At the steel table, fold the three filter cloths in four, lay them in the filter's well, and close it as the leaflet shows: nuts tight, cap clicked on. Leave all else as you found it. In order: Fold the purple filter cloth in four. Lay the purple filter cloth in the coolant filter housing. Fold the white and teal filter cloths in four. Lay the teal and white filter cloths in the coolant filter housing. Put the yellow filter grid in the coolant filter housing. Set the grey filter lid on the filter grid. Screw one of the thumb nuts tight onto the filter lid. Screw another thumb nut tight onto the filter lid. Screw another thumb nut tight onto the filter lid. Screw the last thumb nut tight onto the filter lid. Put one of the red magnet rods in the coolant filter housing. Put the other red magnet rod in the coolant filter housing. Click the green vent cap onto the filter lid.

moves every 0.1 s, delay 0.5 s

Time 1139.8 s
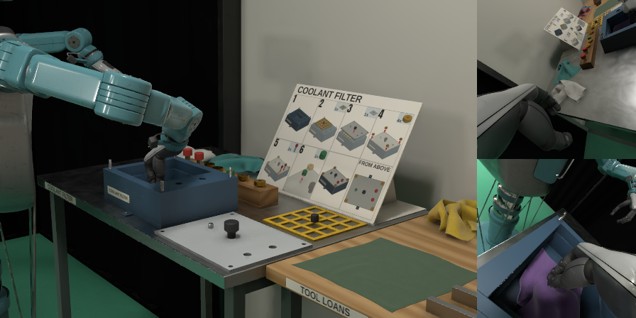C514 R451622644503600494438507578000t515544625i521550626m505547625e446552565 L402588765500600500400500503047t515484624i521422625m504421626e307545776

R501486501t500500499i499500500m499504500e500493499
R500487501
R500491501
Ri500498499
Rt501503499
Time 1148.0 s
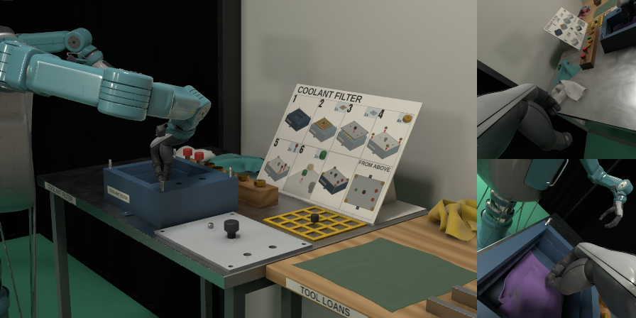C514 R454616647500600500438500578000t514543624i521551625m504550625e447551566 L402588765500600500400500503047t515484624i521422625m504421626e307545776

R500505500t501505499i500495498m500495499
R500502500t502512497i499490497m500493498
R497500500t502518494i498487495m500492497
R494500500t503519494i498487495
R492500500
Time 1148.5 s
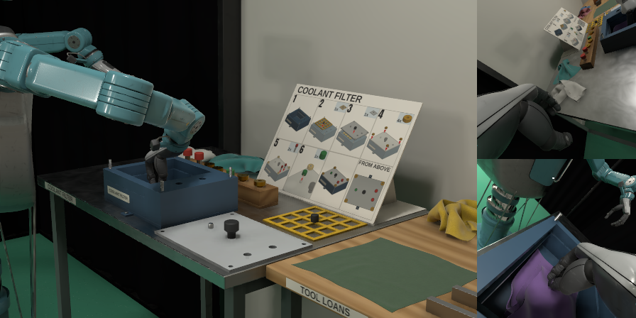C514 R451623647500600500438500578000t514543624i521551625m504550625e447553566 L402588765500600500400500503047t515484624i521422625m504421626e307545776

R492500500t504519494i499487495
R492500501
R492500501
R492500501m502493497
R492500500
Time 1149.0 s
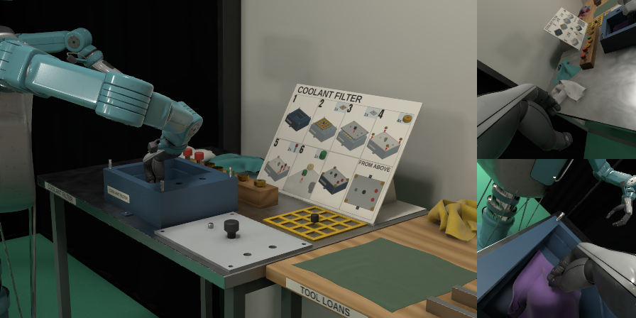C514 R449624647500600500438500578000t513545624i521550625m503548626e447553566 L402588765500600500400500503047t515484624i521422625m504421626e307545776

R493500500t503518493
R493500500
R492500500
R492500500
hold
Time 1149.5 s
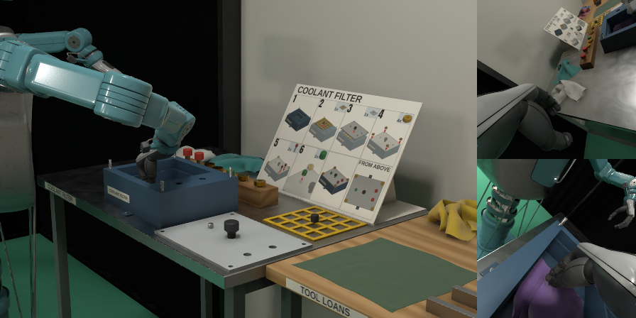C514 R445624647500600500438500578000t513546625i524547625m503549626e446553565 L402588765500600500400500503047t515484624i521422625m504421626e307545776

hold
hold
hold
hold
hold
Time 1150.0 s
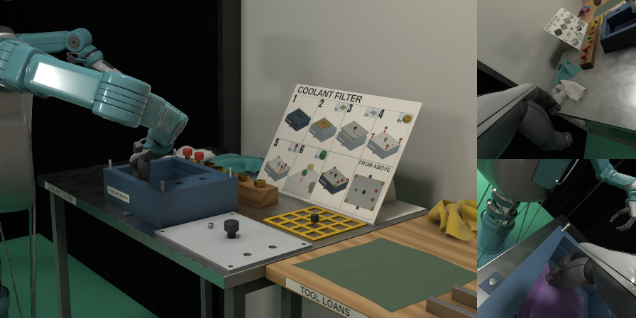C514 R441624647500600500438500578000t514546625i524547625m504549627e446553564 L402588765500600500400500503047t515484624i521422625m504421626e307545776

R500499500
R500495500
R501489500
R502486500
R504486501
R513483503
R522480505
R527479507t501497500i497503501m500501499
R529479507t502497499i498504501m499502499
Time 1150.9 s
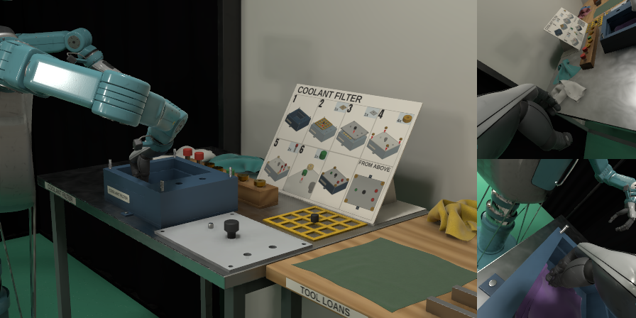C514 R441622647500600500438500579000t514546625i524547625m504549627e445552564 L402588765500600500400500503047t515484624i521422625m504421626e307545776

R529479507t502497499
R526480506
R516487504t502501499e505496508
Ri501502500e502496503
Rt503503499m501499499
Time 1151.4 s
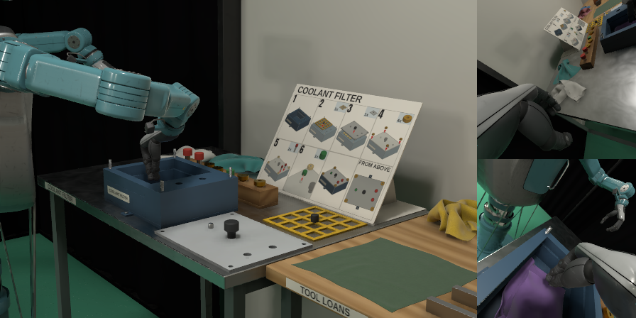C514 R449612649500600500438500578000t514545625i523547625m504549627e447551566 L402588765500600500400500503047t515484624i521422625m504421626e307545776

R500500500
Rt502503499
Rm500498500
hold
hold
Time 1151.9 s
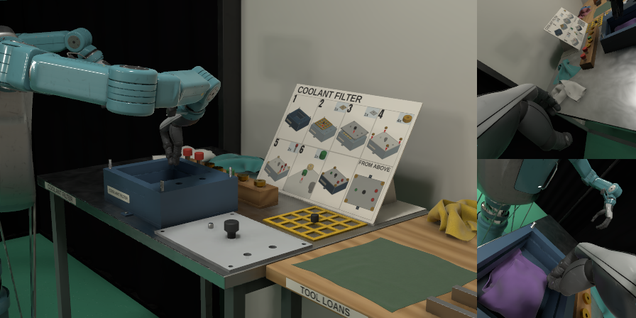C514 R460604652500600500438500578000t512542624i522548625m503551626e450549570 L402588765500600500400500503047t515484624i521422625m504421626e307545776

hold
Rt502502499i501503501
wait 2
Rt502503499m500499499
R500499501i501503500
R497492508500502500500t502501499i501504500m500500499
R493483517500505500500t501498500i501506501m500502500
R490477522500506500500t501491501i502513502m500509501
R490477524500506500500t501495500i502511502m500504500
R488486531500507500500t501492500i501512501m500507500
R485496540500507500500t501499500i500505499m500500499
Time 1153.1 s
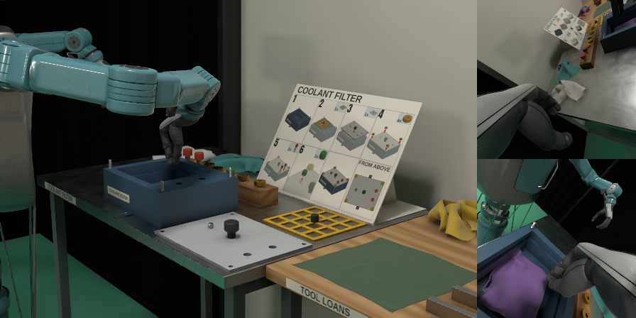C514 R460604652500600500438500578000t513542623i523548625m504550625e450549570 L402588765500600500400500503047t515484624i521422625m504421626e307545776

R483501545500507500500t501495501i499510500m500506500e513499534
R483501547501508500500t501498501i499504499m500503500
R483501546501508500500t501493500i499508499m501508500
R483501545501508500500t500499500i499500499m501502500
R484502545500508500500t500494500i499506500m500507500
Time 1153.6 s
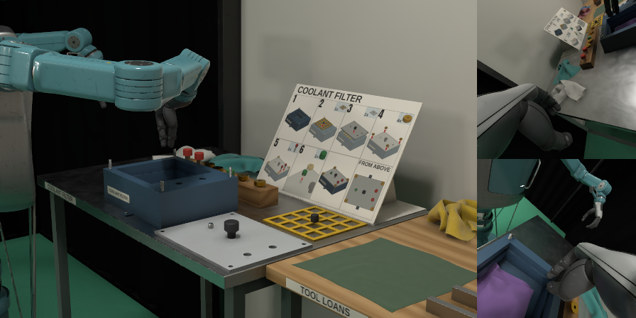C514 R455594664500600500447500585006t513535623i524556627m504556625e453548577 L402588765500600500400500503047t515484624i521422625m504421626e307545776

R484502546501507500500t500498500i499502500m500503500
R489507546501507500500t501493500i499507500m500508500
R496512546501506500500t501498500i499501500m500502500e498503542
R500516545501506500500t500494500i500506500m500506500
R501516546501506499500t500498500i500502500m500502500
